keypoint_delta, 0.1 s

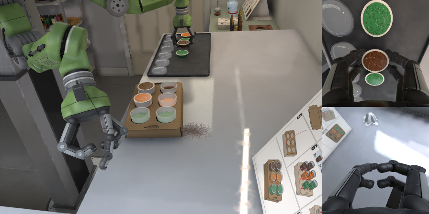R -148 364 359, 24 71 -66, -94 0 -34, 0, tips 0 0 147, 18 11 108, -18 11 108, -18 -11 108. L 66 510 1296, 0 100 0, 99 0 -16, 40, tips 19 29 146, 18 -27 146, -18 -28 146, -18 27 146. Base. Camera 545, -5 56 82, 100 9 0

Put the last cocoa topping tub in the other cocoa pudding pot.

R500500500500500500500500500t500500500i500500500m500500500r500500500 L494475471496500500505499499t500499500i500500500m500502500r500501500 B500500500
